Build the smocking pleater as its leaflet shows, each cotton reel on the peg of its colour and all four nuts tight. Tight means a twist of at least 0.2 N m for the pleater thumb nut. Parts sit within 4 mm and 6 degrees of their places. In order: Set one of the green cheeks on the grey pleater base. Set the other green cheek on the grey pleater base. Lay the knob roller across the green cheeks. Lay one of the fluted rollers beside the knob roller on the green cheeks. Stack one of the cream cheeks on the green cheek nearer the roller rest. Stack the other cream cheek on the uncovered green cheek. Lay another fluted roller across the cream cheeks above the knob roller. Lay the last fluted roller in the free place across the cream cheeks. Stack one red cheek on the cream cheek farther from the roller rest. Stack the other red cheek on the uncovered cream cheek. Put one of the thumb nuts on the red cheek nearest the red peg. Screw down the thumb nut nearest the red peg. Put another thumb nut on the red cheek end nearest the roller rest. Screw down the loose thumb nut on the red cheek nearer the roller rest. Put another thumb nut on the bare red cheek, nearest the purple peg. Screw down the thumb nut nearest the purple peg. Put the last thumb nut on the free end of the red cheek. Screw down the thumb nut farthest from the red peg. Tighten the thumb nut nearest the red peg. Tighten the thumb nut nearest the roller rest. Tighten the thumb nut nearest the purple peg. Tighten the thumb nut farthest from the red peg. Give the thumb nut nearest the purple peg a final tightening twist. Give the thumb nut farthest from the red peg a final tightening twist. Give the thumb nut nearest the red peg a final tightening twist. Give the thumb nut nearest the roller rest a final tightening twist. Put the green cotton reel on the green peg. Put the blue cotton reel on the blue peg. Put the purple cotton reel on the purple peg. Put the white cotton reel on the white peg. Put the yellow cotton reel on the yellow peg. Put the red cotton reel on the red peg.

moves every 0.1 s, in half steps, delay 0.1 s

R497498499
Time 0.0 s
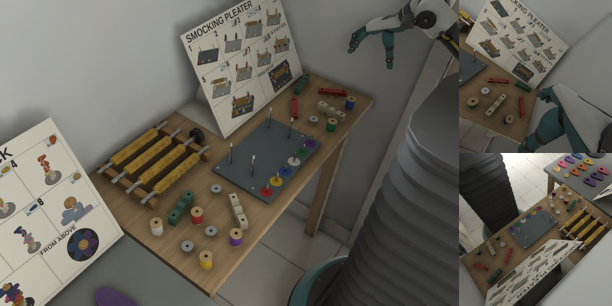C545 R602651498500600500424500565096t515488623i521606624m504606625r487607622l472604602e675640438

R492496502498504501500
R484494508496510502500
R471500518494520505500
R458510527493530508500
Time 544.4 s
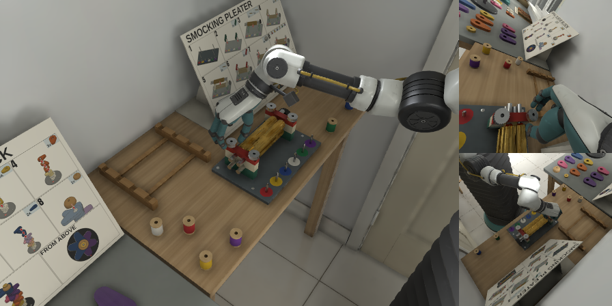C545 R506672432495600497409495460033t515523624i524570625m506571625r490540566l479539559e602623411

Rt500505500i500495500m500495500
Rt500511500i500489500m500488500
Rt500511500i500489500
Rt501507498i499498499m500498499r500500499
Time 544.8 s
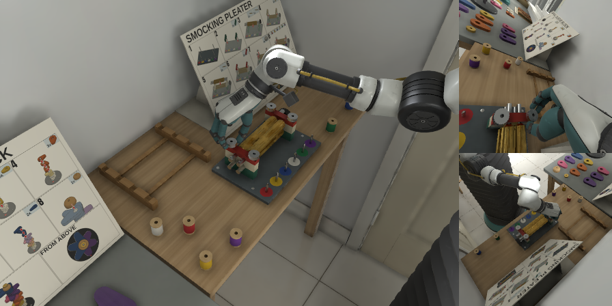C545 R506672432495600498409495460021t515528625i524565626m506564625r490540566l479539559e602623411

Rt502520493i498493497m499495496r500500497l500500498
Rt503524491i498491496m499493495
Ri498489496r500500497l501500497
R500494497t503525491i498487496m500491496r500500497
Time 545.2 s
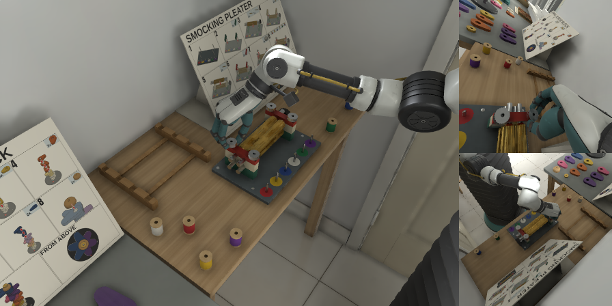C545 R507673432495600498409495460018t515531624i524565625m506563624r490540564l479539558e602623411

Rt503528488i498485495m500489495r500500497l501501497
Rt504531486i498484494m500488494r500500497
Rr500500497l500500498
Rl500500498
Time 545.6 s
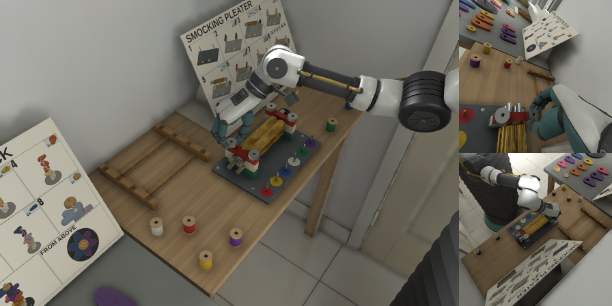C545 R507673432495600498409495460017t515531624i524565625m506563624r490540560l479540554e602623411

R500494497501506501500r500501497l500500498
R500494497501514501500
R499494496501520501500
R499494496499522501500r499501499l500501499
R499494496499524501500
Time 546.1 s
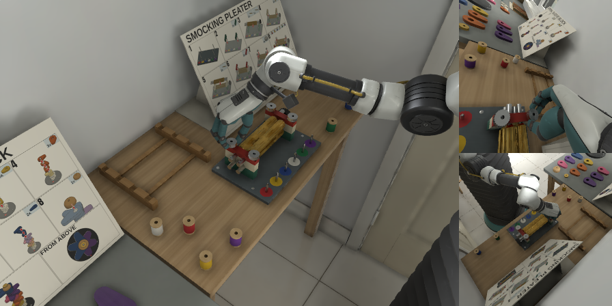C545 R507673432495600499406495467017t514531623i524564625m506563624r490541557l479540552e604624410

R500494497500524500500
R500494497501524501500r500501499l500501499
R500494497501524501500
R500494497501520501500t509530487r500502499
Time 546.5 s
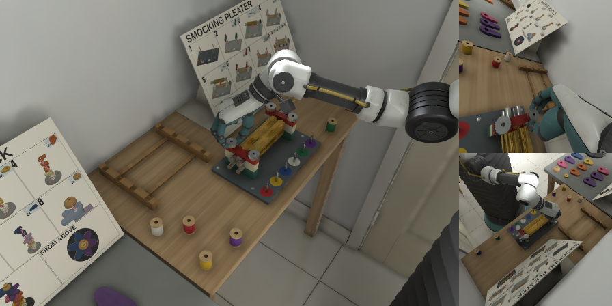C545 R507673431495600499402495482017t511532623i525564624m506564624r490542557l478541551e606627408

hold
Rt511530487
hold
hold
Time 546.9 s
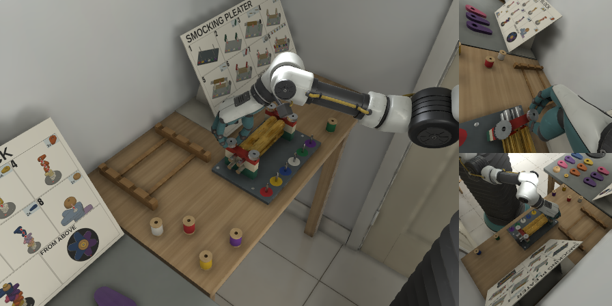C545 R507673432495600500401495490017t511532623i525564624m506563623r490543556l478542551e607628406

R500492494499508501500t511530486i496484494m499488495
R500492494499516501500
R500494494500520500500
R499494493500520500500t512531486m500490496
R499494493500514500500
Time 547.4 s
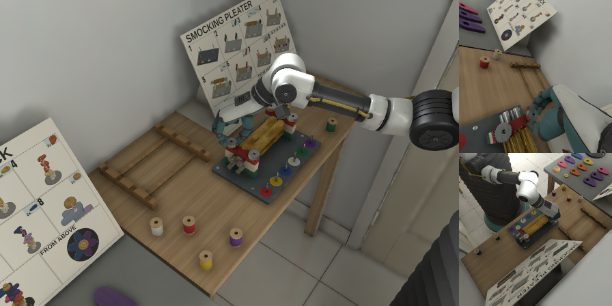C545 R507673432495600500400495498016t511532623i523564624m505561623r490543556l478542551e607629405

hold
hold
R500494494499508501500
R499494493499514501500
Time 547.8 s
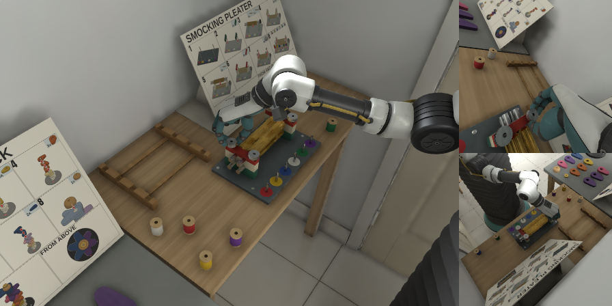C545 R507673432495600500400495504016t511532623i523564624m505561623r490543556l478542551e607630403

R499494493500516500500t514531486i498483494
R499494493500514500500
R499494493500510500500
Rt516531486m500491497
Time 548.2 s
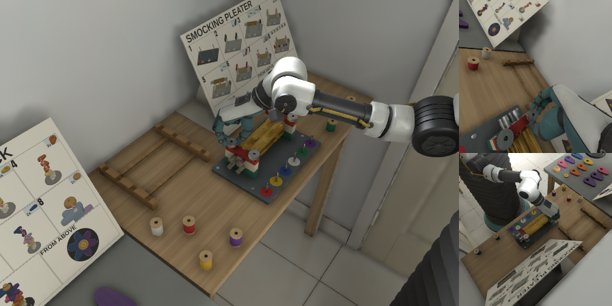C545 R507673432495600501401495512016t510532623i524564624m505561623r490543556l478542551e608630402

hold
hold
R500494492499510501500
R500494492499516501500t517531485i496482493
R499494490500514500500
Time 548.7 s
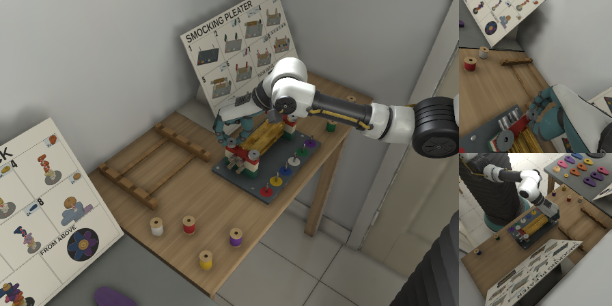C545 R507672432495600501401495516015t510532623i524564624m505561624r490543556l478542551e608631401

hold
hold
R497494491499502501500
Rt518532485
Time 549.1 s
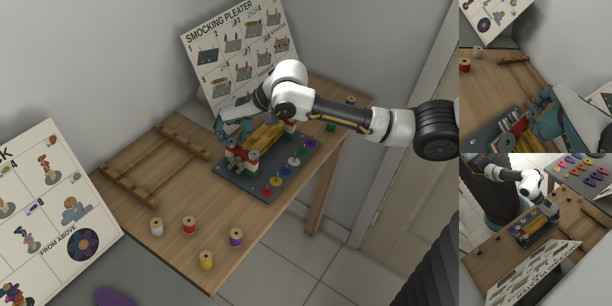C545 R507673432495600502402495521015t511532623i523565625m505560624r490543556l478542551e608631399

hold
R497494489499504501500m501496498
R497494486499512501500
R497494486499514501500m500499499
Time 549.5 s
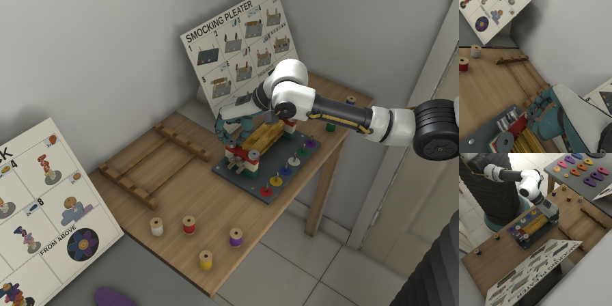C545 R507673433495600502403495523014t514532623i522565625m506557622r490543556l478542551e608631400

hold
hold
hold
R500496497500500500500
hold
